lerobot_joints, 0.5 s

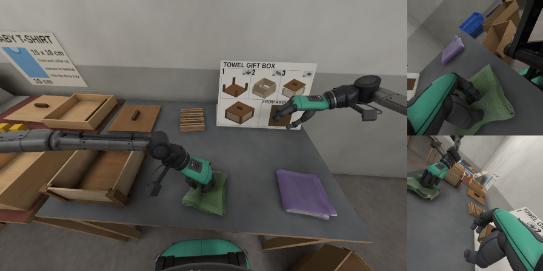R joints 81 74 -80 81 144 -69 -84, 506 -322 142, 8 33 -94, 24 91 35, 43, tips 15 18 124, 24 76 125, 6 76 125, -10 40 66, -22 39 60. L joints 93 42 -110 120 96 -39 -34, 323 -4 23, 0 -1 -100, 21 98 -1, 15, tips 15 -27 124, 23 -57 125, 6 -59 124, -10 -40 61, -21 -40 55. Torso joints 237. Base. Head -3 40. Camera 140 -4 488, 67 -3 -74, -4 -100 1
{"right_j1.pos": 80.9, "right_j2.pos": 74.0, "right_j3.pos": -79.9, "right_j4.pos": 80.8, "right_j5.pos": 143.7, "right_j6.pos": -68.8, "right_j7.pos": -83.9, "right_grip.pos": 45, "right_thumb_x.pos": 15.2, "right_thumb_y.pos": 17.9, "right_thumb_z.pos": 124.4, "right_index_x.pos": 23.8, "right_index_y.pos": 75.8, "right_index_z.pos": 125.3, "right_middle_x.pos": 6.2, "right_middle_y.pos": 75.9, "right_middle_z.pos": 125.2, "right_ring_x.pos": -9.8, "right_ring_y.pos": 39.8, "right_ring_z.pos": 65.8, "right_little_x.pos": -21.6, "right_little_y.pos": 38.7, "right_little_z.pos": 59.8, "left_j1.pos": 92.6, "left_j2.pos": 42.3, "left_j3.pos": -109.6, "left_j4.pos": 119.6, "left_j5.pos": 95.9, "left_j6.pos": -38.7, "left_j7.pos": -34.2, "left_grip.pos": 16, "left_thumb_x.pos": 14.7, "left_thumb_y.pos": -27.4, "left_thumb_z.pos": 123.9, "left_index_x.pos": 23.4, "left_index_y.pos": -56.6, "left_index_z.pos": 125.2, "left_middle_x.pos": 5.9, "left_middle_y.pos": -58.6, "left_middle_z.pos": 123.8, "left_ring_x.pos": -9.6, "left_ring_y.pos": -40.5, "left_ring_z.pos": 60.9, "left_little_x.pos": -20.7, "left_little_y.pos": -40.1, "left_little_z.pos": 55.2, "t1.pos": 237.4, "forward.pos": 0.0, "left.pos": 0.0, "turn_left.pos": 0.0, "pan.pos": -2.6, "tilt.pos": 40.1}

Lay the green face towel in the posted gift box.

{"right_j1.pos": 80.9, "right_j2.pos": 74.1, "right_j3.pos": -79.9, "right_j4.pos": 81.0, "right_j5.pos": 143.7, "right_j6.pos": -68.7, "right_j7.pos": -83.9, "right_grip.pos": 45, "right_thumb_x.pos": 15.2, "right_thumb_y.pos": 17.6, "right_thumb_z.pos": 124.4, "right_index_x.pos": 23.7, "right_index_y.pos": 76.3, "right_index_z.pos": 125.5, "right_middle_x.pos": 5.9, "right_middle_y.pos": 76.6, "right_middle_z.pos": 125.2, "right_ring_x.pos": -10.1, "right_ring_y.pos": 40.2, "right_ring_z.pos": 65.6, "right_little_x.pos": -21.2, "right_little_y.pos": 38.8, "right_little_z.pos": 59.1, "left_j1.pos": 96.1, "left_j2.pos": 45.6, "left_j3.pos": -106.3, "left_j4.pos": 123.2, "left_j5.pos": 99.2, "left_j6.pos": -42.9, "left_j7.pos": -32.7, "left_grip.pos": 0, "left_thumb_x.pos": 16.7, "left_thumb_y.pos": -44.3, "left_thumb_z.pos": 119.8, "left_index_x.pos": 21.6, "left_index_y.pos": -46.8, "left_index_z.pos": 122.1, "left_middle_x.pos": 6.2, "left_middle_y.pos": -50.7, "left_middle_z.pos": 121.2, "left_ring_x.pos": -9.6, "left_ring_y.pos": -41.0, "left_ring_z.pos": 57.3, "left_little_x.pos": -20.9, "left_little_y.pos": -40.7, "left_little_z.pos": 52.0, "t1.pos": 237.2, "forward.pos": -0.2, "left.pos": 0.0, "turn_left.pos": 0.0, "pan.pos": -2.6, "tilt.pos": 40.1}
